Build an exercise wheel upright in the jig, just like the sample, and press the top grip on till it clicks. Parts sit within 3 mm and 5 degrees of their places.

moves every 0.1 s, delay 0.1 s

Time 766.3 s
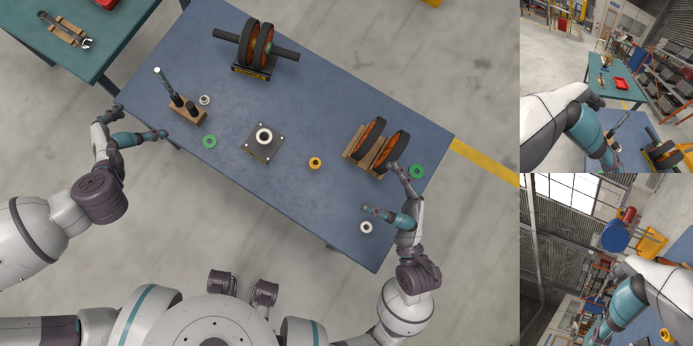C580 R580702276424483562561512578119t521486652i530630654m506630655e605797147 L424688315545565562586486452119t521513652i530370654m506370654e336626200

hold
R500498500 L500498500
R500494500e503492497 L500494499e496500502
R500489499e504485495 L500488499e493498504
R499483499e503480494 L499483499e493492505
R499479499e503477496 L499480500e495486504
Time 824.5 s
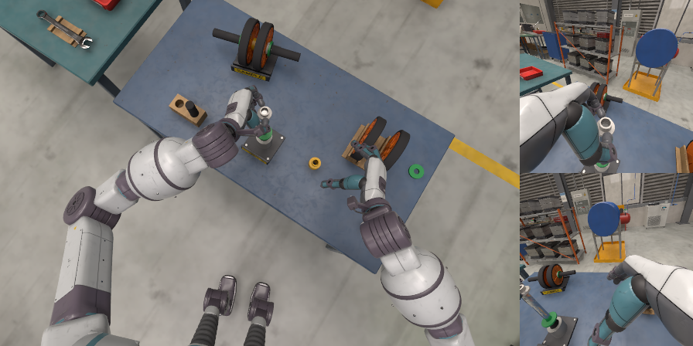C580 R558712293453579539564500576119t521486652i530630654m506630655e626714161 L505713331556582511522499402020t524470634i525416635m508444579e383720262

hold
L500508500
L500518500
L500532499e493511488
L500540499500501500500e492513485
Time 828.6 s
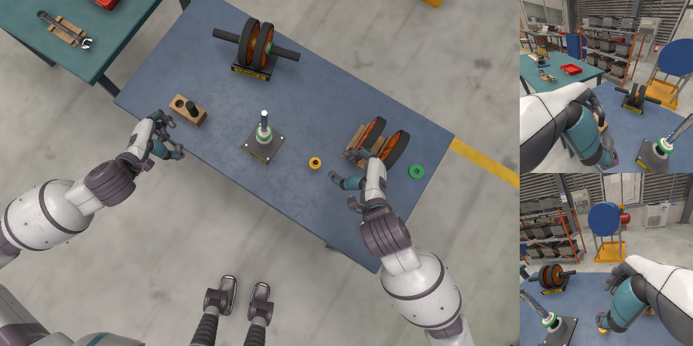C580 R558712293453579539564500577050t522523653i530593654m506593654e626714161 L442714314558579520534500406029t524476633i524408635m508446593e321691221

hold
hold
hold
hold
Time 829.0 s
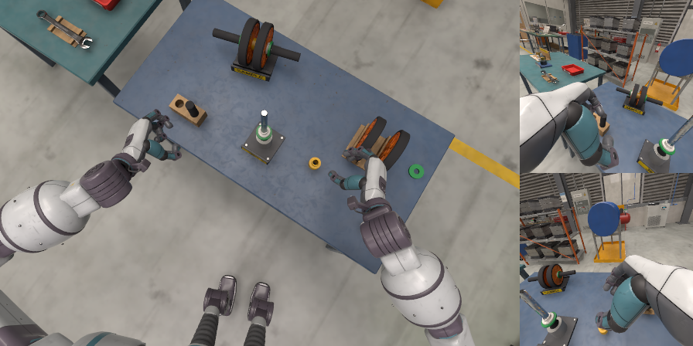C580 R558712293453579539564500576050t522523653i530593654m506593654e626714161 L441713314558579521534500406029t524476633i524408635m508446593e319688220

R499500500
R497500501500500502500
R495500502501500504500e500500501
R492499503501500506500
R489498503501500509500e500500501
R486497504501500511500e499500501
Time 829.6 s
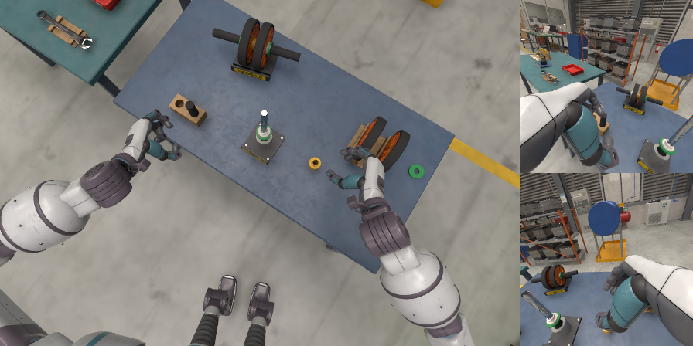C580 R556712294449576540564503576050t522523653i529593654m506593654e626714162 L441713314558579521534500406029t524476633i524408635m508446593e319688220

R484497505502501513500e499500500
R481496505502501516500e499501500
R479495506501501519500e499502501
R478494506501501521500e499502501
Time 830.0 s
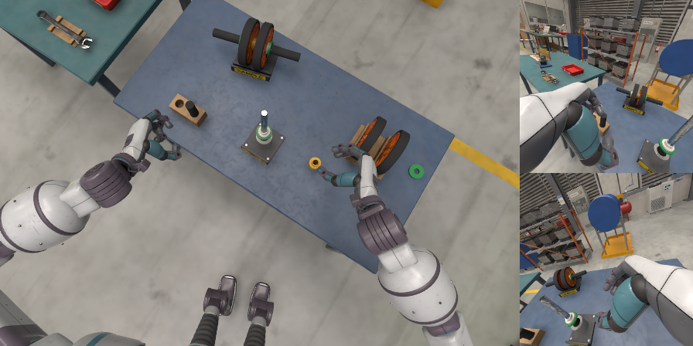C580 R548710296437565542564513576050t522523653i530593654m506593654e626715162 L441713314558579521534500406029t524476633i524408635m508446593e319688220

R477492506500501523500e498502501
R476490505500501526500e498503501
R477487506499502528500e498503501
R477487505498502530500e498504501
